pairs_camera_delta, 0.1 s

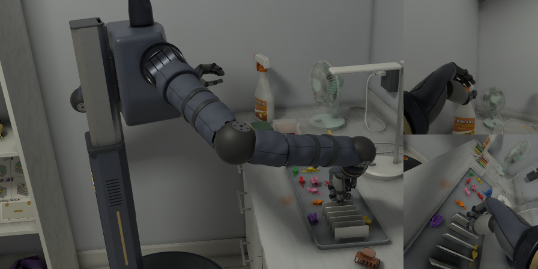R 367 180 1307, 8 92 39, -3 -39 92, 0, tips 15 38 125, 24 53 126, 7 53 126, -10 40 66, -21 39 60. L 69 -218 1820, 98 12 -13, -13 99 -9, 15, tips 15 -32 124, 21 -62 125, 4 -62 125, -13 -62 121, -28 -64 109. Base. Camera 753, -8 -92 -39

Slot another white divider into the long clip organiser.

R: position x=+0 y=+1 z=+0 thumb thumb_x=+1 thumb_y=+12 thumb_z=-4 index index_x=-1 index_y=-2 index_z=-2 middle middle_x=-1 middle_y=-2 middle_z=-2 ring ring_x=+0 ring_y=+0 ring_z=-2 little little_x=+0 little_y=+0 little_z=-2 | L: position x=+0 y=+0 z=+0 grip=+1 thumb thumb_x=+1 thumb_y=+0 thumb_z=+0 middle middle_x=+0 middle_y=+0 middle_z=+0 little little_x=+0 little_y=+0 little_z=+0 | base forward=+0 left=+0 turn_left=+0.0
